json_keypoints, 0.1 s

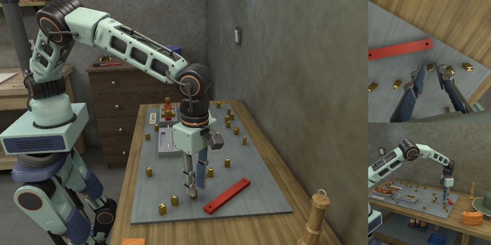R 514 -371 61, 0 0 -100, -73 -69 0, 28. Base. Camera 460 -929 517, 5 90 -44, 100 -7 -3
{"arm": {"points": [514.1, -370.5, 181.2, 531.7, -354.2, 61.1, 496.8, -387.2, 61.2]}, "base": [0.0, 0.0, 0.000]}

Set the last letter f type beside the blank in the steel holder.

{"arm": {"points": [513.5, -370.4, 171.2, 531.1, -354.1, 51.2, 496.2, -387.1, 51.2]}, "base": [0.0, -0.1, 0.000]}
